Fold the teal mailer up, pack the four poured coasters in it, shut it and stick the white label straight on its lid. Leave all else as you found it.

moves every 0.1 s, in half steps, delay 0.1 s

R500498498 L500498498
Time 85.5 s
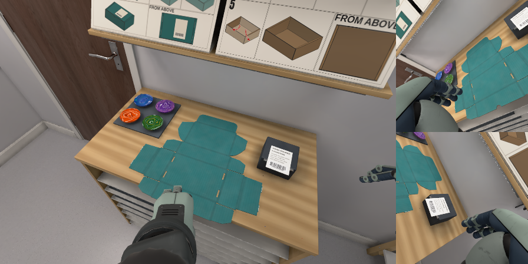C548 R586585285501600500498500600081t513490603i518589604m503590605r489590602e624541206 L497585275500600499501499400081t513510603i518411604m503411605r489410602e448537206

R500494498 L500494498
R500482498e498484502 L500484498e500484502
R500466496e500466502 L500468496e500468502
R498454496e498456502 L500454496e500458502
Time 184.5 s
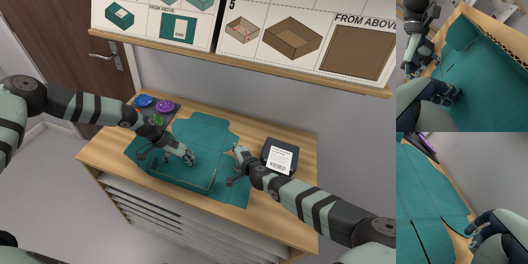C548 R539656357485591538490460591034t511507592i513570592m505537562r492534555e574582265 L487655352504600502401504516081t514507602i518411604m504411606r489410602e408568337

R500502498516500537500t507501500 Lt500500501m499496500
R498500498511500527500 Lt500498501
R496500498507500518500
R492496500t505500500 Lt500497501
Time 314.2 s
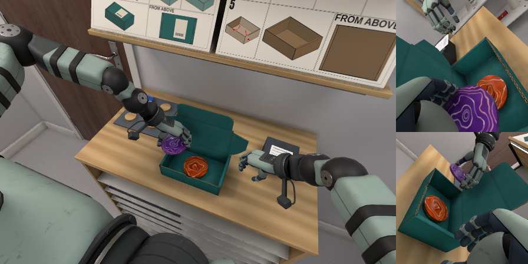C548 R541627325487598512430483569032t512517604i517561605m503561605r490562602e563563239 L489630351499600500400499504081t515511603i517410603m504415605r489417602e402553364

L584518466e588526488
L559546477e568542491
L531568488e542552496
L510572500
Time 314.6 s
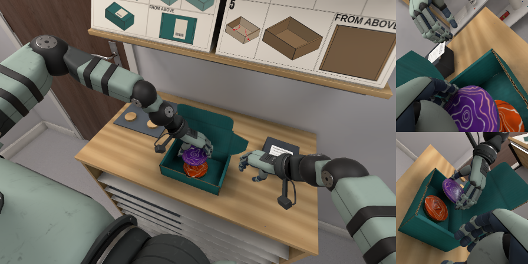C548 R541627325487598512430483569032t512517604i517561605m503561605r490562602e563563239 L503639346499600500400499504081t513513602i517411604m503416605r489418602e417561362

L500566502
L496550500
L498534498m500502500r501500500
L498518498
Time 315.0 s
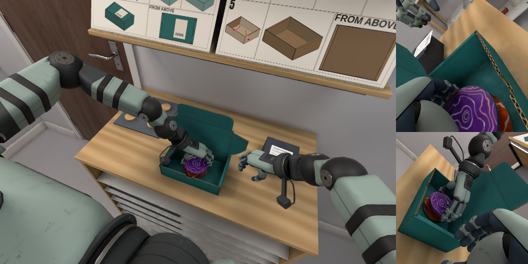C548 R541627325487599512430483569032t512517604i517561605m503561605r490562602e563563239 L504651347500600500400500504081t513513602i517411604m503416605r489418602e419568362

hold
hold
hold
L496502500
L498504498
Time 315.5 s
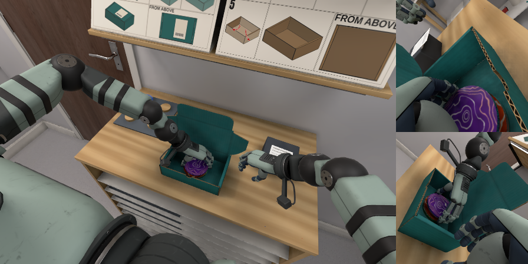C548 R541627325487598512430483569032t512517604i517561605m503561605r490562602e563563239 L504652347500600500400500504081t513513602i517411604m503415605r490417602e419569362

L498504498
hold
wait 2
Lt500498500m500501500
Lt500501500i500501500m500501500
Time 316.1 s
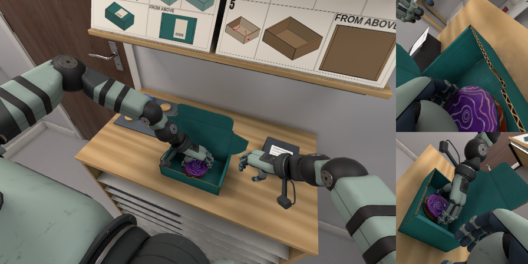C548 R541627325487598512430483569032t512517604i517561605m503561605r490562602e563563239 L504652347500600500400500504081t513513602i517411604m503415605r490417602e419569362

Li500499500m500499500r500499500
Lt500501500i500498499
Lm500498500r500498500
Lt500501500i500498499m500498500r500498500
